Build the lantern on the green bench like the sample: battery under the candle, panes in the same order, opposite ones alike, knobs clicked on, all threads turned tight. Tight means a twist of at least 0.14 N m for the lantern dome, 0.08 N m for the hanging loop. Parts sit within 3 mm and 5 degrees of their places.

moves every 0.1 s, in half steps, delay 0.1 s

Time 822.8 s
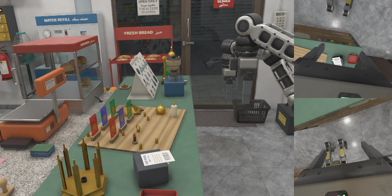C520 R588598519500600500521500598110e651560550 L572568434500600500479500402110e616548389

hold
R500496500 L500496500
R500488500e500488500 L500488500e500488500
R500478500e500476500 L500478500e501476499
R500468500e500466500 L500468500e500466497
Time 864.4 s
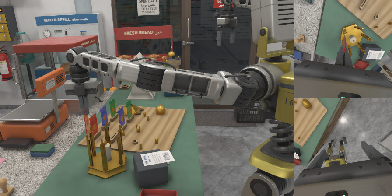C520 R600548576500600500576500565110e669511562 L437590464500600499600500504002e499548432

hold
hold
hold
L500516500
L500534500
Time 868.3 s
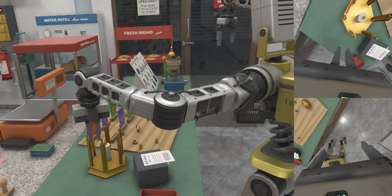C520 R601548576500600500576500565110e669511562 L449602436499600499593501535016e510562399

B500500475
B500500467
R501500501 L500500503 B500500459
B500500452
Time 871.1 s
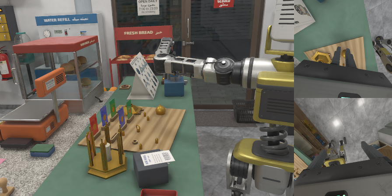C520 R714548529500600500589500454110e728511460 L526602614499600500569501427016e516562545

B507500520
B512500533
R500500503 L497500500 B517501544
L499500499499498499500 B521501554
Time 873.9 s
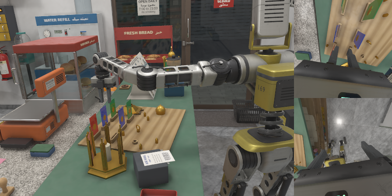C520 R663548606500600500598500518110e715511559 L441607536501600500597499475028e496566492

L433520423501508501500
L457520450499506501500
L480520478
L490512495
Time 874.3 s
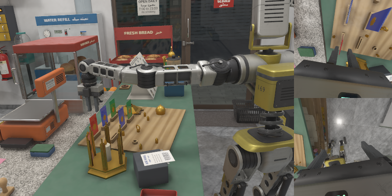C520 R663548606500600500598500518110e715511559 L430612522501600500595499470028e496564495

hold
hold
hold
hold
L500512500
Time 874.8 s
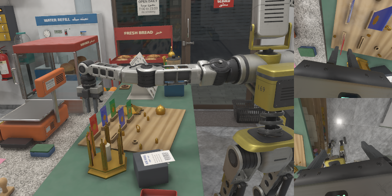C520 R663548606500600500598500518110e715511559 L429613522500600500595500470028e496564496

L499524499
L499534499
L499538499
L500536500
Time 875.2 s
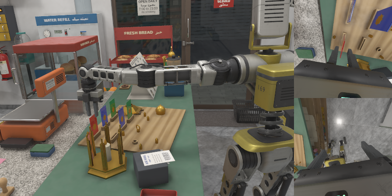C520 R663548606500600500598500518110e715511559 L429618522500600500595500470028e496565496

L500528500
L500514500
L500504500
hold
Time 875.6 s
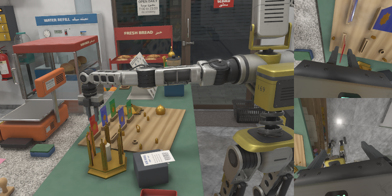C520 R663548606500600500598500518110e715511559 L429623522500600500595500470028e496566496

L500500500500500500472
hold
hold
hold
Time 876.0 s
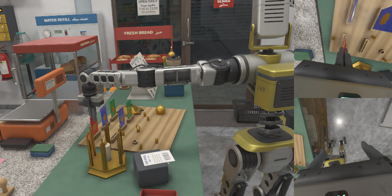C520 R663548606500600500598500518110e715511559 L429623522500600500595500470002e496566496

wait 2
L499486501
L500470500
L507454490
L517448474500496500500
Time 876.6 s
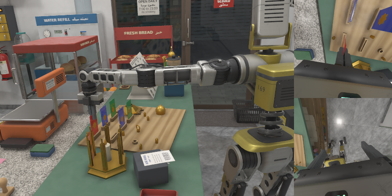C520 R663548606500600500598500518110e715511559 L429621522500600500595500470002e496565496

L533450450501490499500e513538437
L547450433500488500500e519554426
L547444430500488500500e520538436
L541434435499488499500e516508453
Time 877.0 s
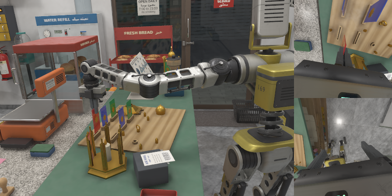C520 R663548606500600500598500518110e715511559 L435609513500600501597501475002e499573483

L532438452499490499500e512478459
L524448467499494499500e512462462
Re500502500 L520452474499496499500e511454468
Re501502499 L520448471499496499500e514452468
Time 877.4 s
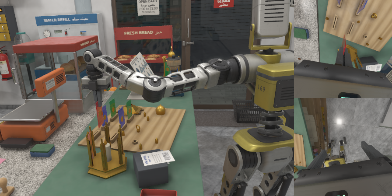C520 R663548606500600500598500518110e715511559 L442597502499600501598501482002e502570473

L527440459500494500500e522444458
L538440444500490500500e534440445
L547456430500488500500e553446430
L553476422500486500500e564456425
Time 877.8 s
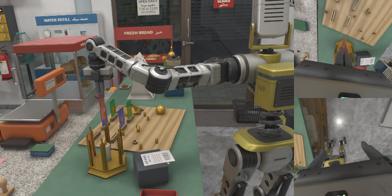C520 R663548606500600500598500518110e715511559 L448584493500600500599500487002e507558464

L558490415501484499500e577456424
L559498413501484499500e579458433
L554502420500486500500e572480445
L545506437500490500500
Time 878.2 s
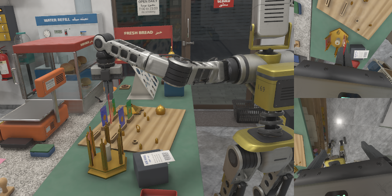C520 R663548606500600500598500518110e715511559 L461580475500600500600500499002e523549448

L524512464500494497500
L508514488
L500508497
hold
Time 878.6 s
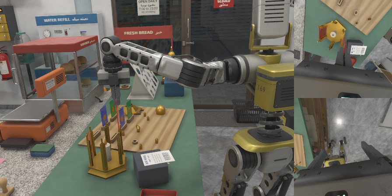C520 R663548606500600500598500518110e715511559 L467582466501600500600499504002e531549442

hold
L500500500
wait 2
L500506500500498503500
L500512500
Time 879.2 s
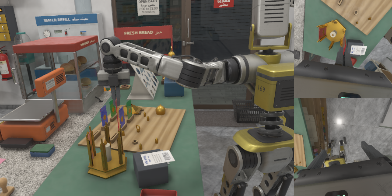C520 R663548606500600500598500518110e715511559 L467583466501600500600499504002e531550442

L500516500
L500516500
L500516500
L500516500
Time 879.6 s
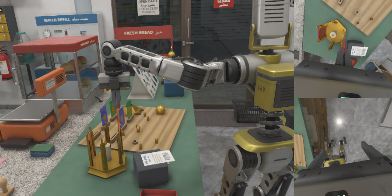C520 R663548606500600500598500518110e715511559 L467586466499600500600501505002e532551441

L500514500
L500514500
L500516500
L500514500
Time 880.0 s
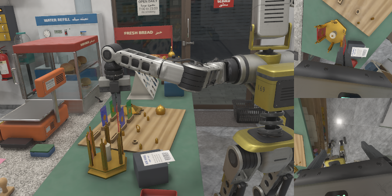C520 R663548606500600500598500518110e715511559 L467589466499600500600501505002e532552441

L500508500
hold
hold
hold
L500516500
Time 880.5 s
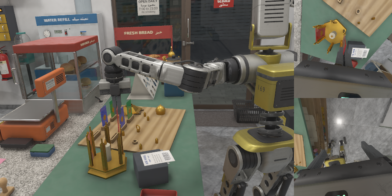C520 R663548606500600500598500518110e715511559 L467591466499600500600501505002e533553440

L500534500
L500552500
L500562500
L500568500e505536493
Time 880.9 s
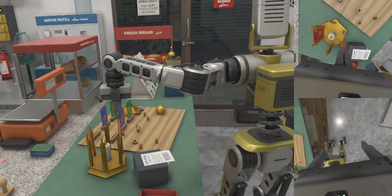C520 R663548606500600500598500518110e715511559 L467596466499600500600501504002e533556439

L500568500
L500564500
L500556500
L500540500
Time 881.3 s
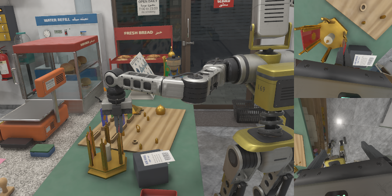C520 R663548606500600500598500518110e715511559 L467613466499600500600501505002e534562438

L500524500
L500510500
hold
L500504500500500500500
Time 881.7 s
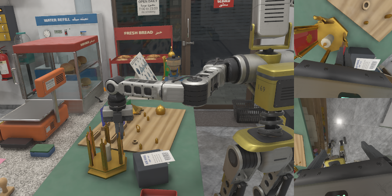C520 R663548606500600500598500518110e715511559 L467618466499600500600501505002e534564438

hold
L500500500
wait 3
L499502499500500500514
hold
hold
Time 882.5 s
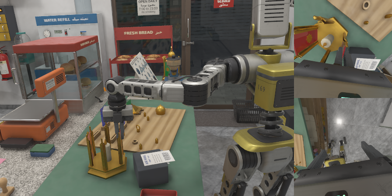C520 R663548606500600500598500518110e715511559 L467618466499600500600501504016e534564438

hold
L501498501
L501486501
L500470500
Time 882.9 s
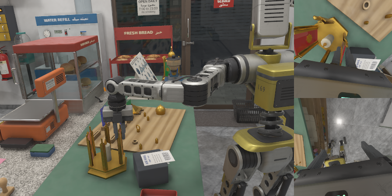C520 R663548606500600500598500518110e715511559 L467618466499600500600501504016e534564438

L500452506
L498436515500502500512
L497444547500508500500e478480515
L494464582500512500500e459490527
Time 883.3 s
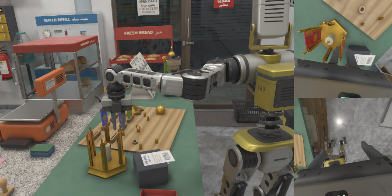C520 R663548606500600500598500518110e715511559 L467607468499600499600501503028e533559439

L491488606499514499500e450494535
L491504614500514497500e444496543
L491510617501516499500e440506550
L492510619500516500500
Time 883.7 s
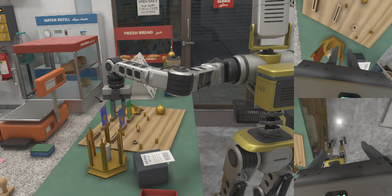C520 R663548606500600500598500518110e715511559 L465605491500600499600500493028e523558446

L491512617500516500500
L491512617501516501500
L492510616501516501500e447514573
L491510614500516500500
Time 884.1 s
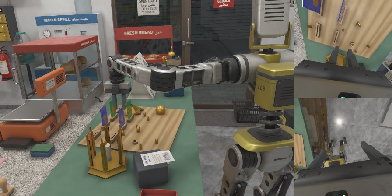C520 R663548606500600500598500518110e716510559 L463607517500600499598500480028e510558460

L492512607501514499500
L493516593501512499500
L496518561501508501500
L497522527
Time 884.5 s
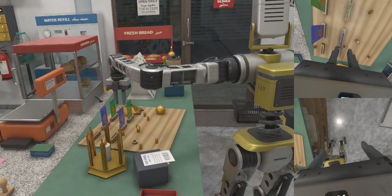C520 R663548606500600500598500518110e716511559 L461610539501600500596499471028e500561477

L498516504
hold
L500500500
hold
hold
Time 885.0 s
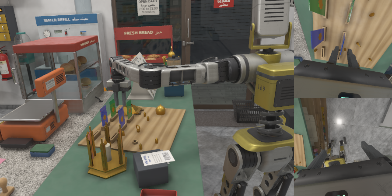C520 R663548606500600500598500518110e716511559 L461613540500600500595500470028e500561480

L500510500
L501524501
L501534501
L500538500
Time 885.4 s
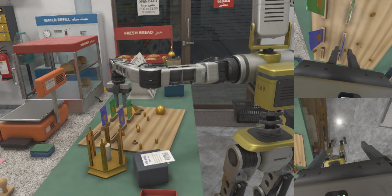C520 R663548606500600500598500518110e716511559 L461616541500600500595500470028e500561479

L500534500
L500528500
L500516500
hold
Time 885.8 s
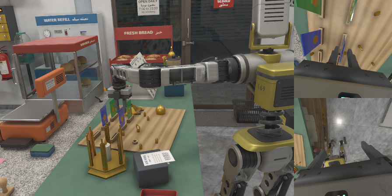C520 R663548606500600500598500518110e716511559 L461623541500600500595500470028e499561480

hold
L500500500500500500472
hold
hold
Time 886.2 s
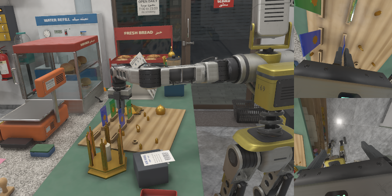C520 R663548606500600500598500518110e716511559 L461623541500600500595500470002e499561480

hold
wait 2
L500484500
L499468499500498500500
L496454490500488500500
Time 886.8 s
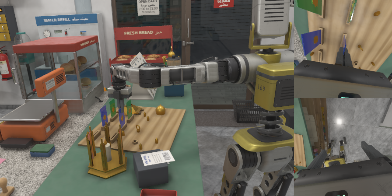C520 R663548606500600500598500518110e716511559 L461621541500600500595500470002e499561480

L493446477500474500500e505504485
L488446457500454500500
L483452440500434500500
L482454430500424500500
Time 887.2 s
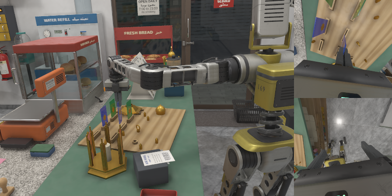C520 R663548606500600500598500518110e715511559 L459610534500600500600500496002e501561476

L480456428499422499500
L480456431499422499500
L480456431500422500500
L480458428500422500500e518476472
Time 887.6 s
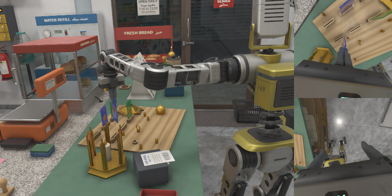C520 R663548606500600500598500518110e715511559 L455600519500600500585500553002e504559469

L480458428500422500500e519458477
L480456431499422501500e521450481
L480454431499422501500e518456487
L480454431500422500500e517456492
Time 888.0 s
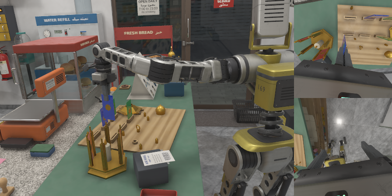C520 R663548606500600500598500518110e715511559 L451590503500600500541500591002e509551464

L480456431500422500500e513464496
L480462431500422500500e510474499
L480472431500422500500
L482486435500428500500
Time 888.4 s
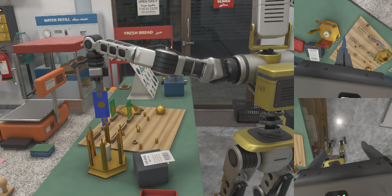C520 R663548606500600500598500518110e715511559 L446581488500600501482499598002e512543462

L484498444499440501500
L490508466497462500500
L496514487499484499500
L499512499
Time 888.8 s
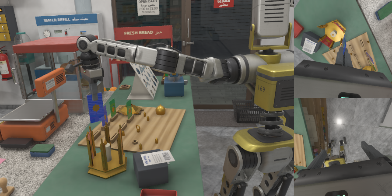C520 R663548606500600500598500518110e715511559 L444581478500600500447500585002e512542462

hold
hold
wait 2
L500506500
L500512500501500501500
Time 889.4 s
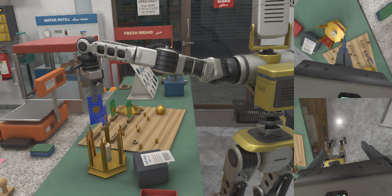C520 R663548606500600500598500518110e715511559 L444583478500600500447500585002e512542462

L500514500
L499514499
L500516500
L500516500
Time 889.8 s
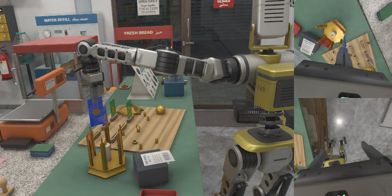C520 R663548606500600500598500518110e715511559 L443585478500600500447499585002e513544461

L500514500
L500514500
L500516500
L500514500
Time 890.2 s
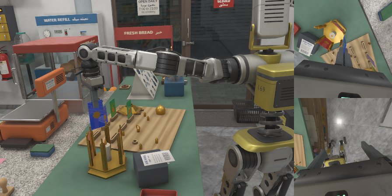C520 R663548606500600500598500518110e715511559 L443589478500600500447500585002e513545460

hold
hold
hold
L500516500
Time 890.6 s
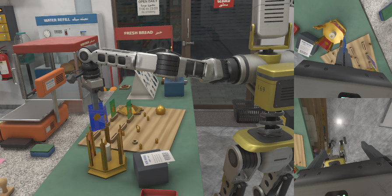C520 R663548606500600500598500518110e715511559 L443591478500600500447500585002e513545460

L500534500
L500552500
L500564500e500528489
L500568500
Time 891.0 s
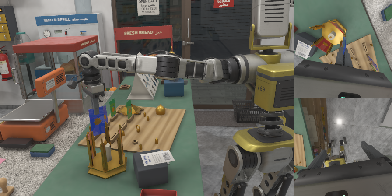C520 R663548606500600500598500518110e715511559 L443597478500600500447500585002e513547459

L499568501
L500564500
L500556500
L500540500
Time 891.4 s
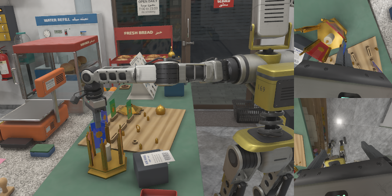C520 R663548606500600500598500518110e715511559 L443612478500600500447500585002e513553458

L500522500
L500508500
L500502500
hold
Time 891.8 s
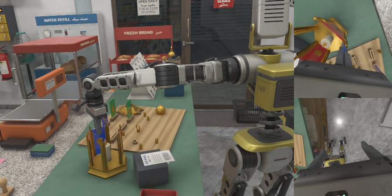C520 R663548606500600500598500518110e715511559 L443618478500600500447500585002e512555458

hold
L500500500500500500514
hold
hold
L500500500
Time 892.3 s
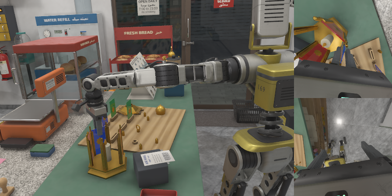C520 R663548606500600500598500518110e715511559 L443618478500600500447500585016e512555458

L500492500
L500478500
L500458503500504500500
L498440510500510500500e498488504
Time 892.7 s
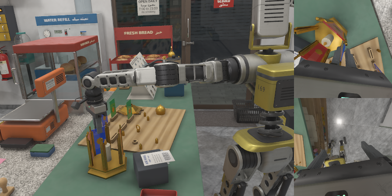C520 R663548606500600500598500518110e715511559 L443616478500600500447499585016e513554458

L497442530500528500512e494492511
L496460555500556500500
L495480575499574499500
L494496582499578499500
